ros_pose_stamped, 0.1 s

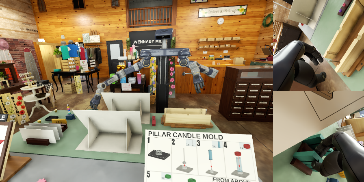R 523 -655 931, 5 -34 -94, 99 14 0, 10, tips 16 33 124, 23 58 125, 7 57 125, -10 41 61, -21 40 55. L 438 270 1099, 10 33 -94, -96 29 0, 24, tips 15 -27 124, 24 -66 125, 6 -66 125, -10 -40 66, -21 -39 60. Base. Camera 1533 -114 1446, -94 -13 -30, -13 99 -3
right_pose: {position: {x: 0.5232, y: -0.6552, z: 0.9308}, orientation: {x: 0.645, y: 0.744, z: -0.115, w: 0.133}}
right_gripper: {position: 0.0097}
right_thumb: {thumb_x: 0.0156, thumb_y: 0.0328, thumb_z: 0.1240}
right_index: {index_x: 0.0231, index_y: 0.0578, index_z: 0.1252}
right_middle: {middle_x: 0.0065, middle_y: 0.0572, middle_z: 0.1253}
right_ring: {ring_x: -0.0099, ring_y: 0.0406, ring_z: 0.0614}
right_little: {little_x: -0.0207, little_y: 0.0401, little_z: 0.0553}
left_pose: {position: {x: 0.4383, y: 0.2700, z: 1.0989}, orientation: {x: -0.587, y: 0.791, z: 0.103, w: 0.141}}
left_gripper: {position: 0.0240}
left_thumb: {thumb_x: 0.0152, thumb_y: -0.0269, thumb_z: 0.1240}
left_index: {index_x: 0.0237, index_y: -0.0659, index_z: 0.1252}
left_middle: {middle_x: 0.0062, middle_y: -0.0660, middle_z: 0.1248}
left_ring: {ring_x: -0.0100, ring_y: -0.0403, ring_z: 0.0663}
left_little: {little_x: -0.0213, little_y: -0.0385, little_z: 0.0600}
base: {forward: 0.0000, left: 0.0000, turn_left: 0.000}

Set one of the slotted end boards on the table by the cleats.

right_pose: {position: {x: 0.5233, y: -0.6553, z: 0.9318}, orientation: {x: 0.645, y: 0.743, z: -0.115, w: 0.133}}
right_gripper: {position: 0.0000}
right_thumb: {thumb_x: 0.0161, thumb_y: 0.0414, thumb_z: 0.1215}
right_index: {index_x: 0.0228, index_y: 0.0549, index_z: 0.1243}
right_middle: {middle_x: 0.0062, middle_y: 0.0521, middle_z: 0.1230}
right_ring: {ring_x: -0.0099, ring_y: 0.0410, ring_z: 0.0587}
right_little: {little_x: -0.0208, little_y: 0.0399, little_z: 0.0536}
left_gripper: {position: 0.0245}
left_thumb: {thumb_x: 0.0153, thumb_y: -0.0269, thumb_z: 0.1240}
left_index: {index_x: 0.0236, index_y: -0.0664, index_z: 0.1259}
left_ring: {ring_x: -0.0101, ring_y: -0.0408, ring_z: 0.0660}
left_little: {little_x: -0.0208, little_y: -0.0386, little_z: 0.0594}
base: {forward: 0.0000, left: 0.0001, turn_left: 0.000}
